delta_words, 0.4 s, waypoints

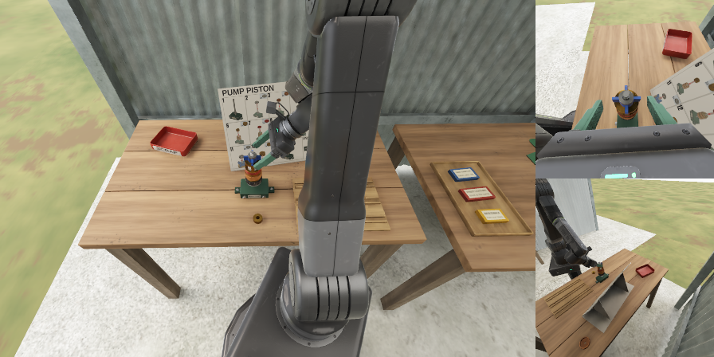R -30 534 524, -70 72 -4, -8 -2 100, 79. Base. Head 26 51. Camera 1544, 0 78 63, 100 0 0

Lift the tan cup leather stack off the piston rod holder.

R left 15 down 71 away 3 tipnear 1 cw 3 B500500500
